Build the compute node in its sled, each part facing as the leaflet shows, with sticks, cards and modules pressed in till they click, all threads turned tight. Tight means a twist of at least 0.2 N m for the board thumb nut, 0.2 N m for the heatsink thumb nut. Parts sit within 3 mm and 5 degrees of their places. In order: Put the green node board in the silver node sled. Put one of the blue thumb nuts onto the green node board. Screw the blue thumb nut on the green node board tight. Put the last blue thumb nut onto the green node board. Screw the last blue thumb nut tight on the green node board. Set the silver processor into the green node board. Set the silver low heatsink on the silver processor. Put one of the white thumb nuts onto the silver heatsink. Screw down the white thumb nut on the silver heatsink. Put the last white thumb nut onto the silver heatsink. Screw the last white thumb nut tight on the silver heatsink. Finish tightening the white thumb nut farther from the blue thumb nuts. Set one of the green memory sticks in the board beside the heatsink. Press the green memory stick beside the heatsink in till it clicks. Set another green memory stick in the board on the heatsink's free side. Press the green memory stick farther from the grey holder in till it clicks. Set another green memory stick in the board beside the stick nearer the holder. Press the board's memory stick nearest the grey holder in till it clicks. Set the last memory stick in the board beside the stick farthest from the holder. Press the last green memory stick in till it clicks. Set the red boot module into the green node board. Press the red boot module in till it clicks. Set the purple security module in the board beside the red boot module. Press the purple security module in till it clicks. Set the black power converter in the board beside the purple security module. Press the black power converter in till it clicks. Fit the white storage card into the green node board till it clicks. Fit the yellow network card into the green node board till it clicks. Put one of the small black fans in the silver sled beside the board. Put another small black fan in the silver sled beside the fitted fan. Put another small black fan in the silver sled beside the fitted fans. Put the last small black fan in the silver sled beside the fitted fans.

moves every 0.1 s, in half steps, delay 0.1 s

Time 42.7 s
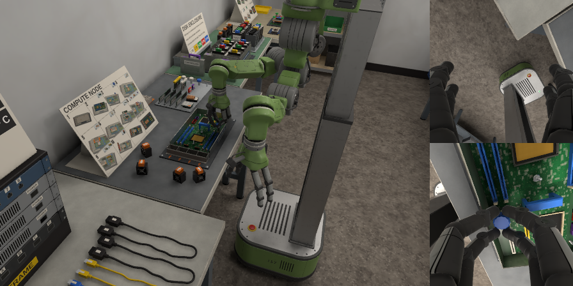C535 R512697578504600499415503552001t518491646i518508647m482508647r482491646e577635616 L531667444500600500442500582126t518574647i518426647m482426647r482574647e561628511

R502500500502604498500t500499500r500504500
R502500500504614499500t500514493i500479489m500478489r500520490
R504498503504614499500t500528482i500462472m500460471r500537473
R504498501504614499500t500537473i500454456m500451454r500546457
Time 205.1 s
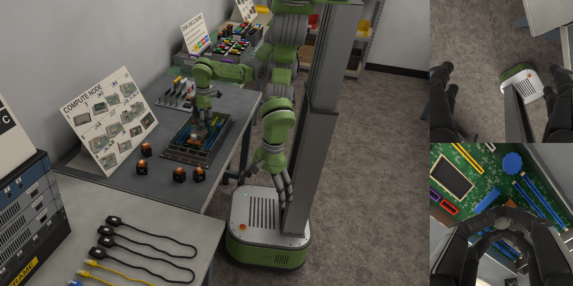C535 R493694572500600500538500407000t519497646i518505646m482506646r482497646e552649619 L543667440500600500427500568126t518574647i518426647m482426647r482574647e559629512

R502498501500616500500
R502498501500616500500
R502498501500616500500
R502498501500618500500
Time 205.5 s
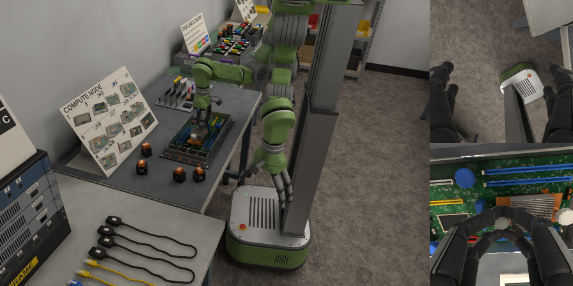C535 R493694572500600500453500412000t519497646i518505646m482506646r482497646e552651619 L543667440500600500427500568126t518574647i518426647m482426647r482574647e559629512

R502498501500616500500
R502498501500616500500
R502498501499616502500
R502498501499610502500t500534473i500454458m500453458r500545458
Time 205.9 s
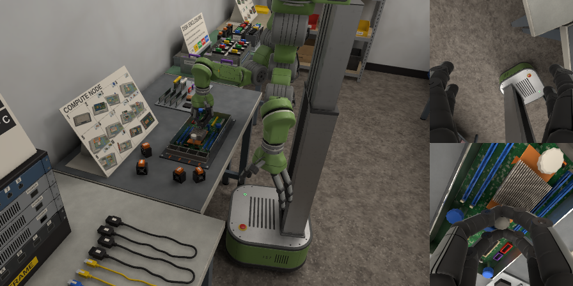C535 R493694572500600500402500480000t519497646i518505646m482506646r482497646e551653618 L543667440500600500427500568126t518574647i518426647m482426647r482574647e559629512

R502498501500572500500t500526482i500463471m500462471r500536471
R502498501500530500500t500506495i500486491m500486491r500511492
R502498501500508500500t499491501i500506500m500505500r500491500
R502498501500502500500t499490501i500509501m500508501r500489501
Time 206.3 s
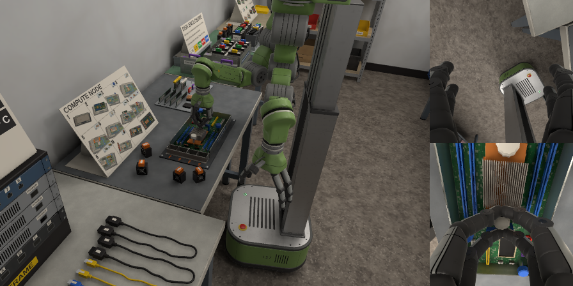C535 R493694572500600500403500524000t519494646i518506645m482507646r482495645e551654618 L543667440500600500427500568126t518574647i518426647m482426647r482574647e559629512

Rm500507501
Rr500492502
hold
Rr500499500
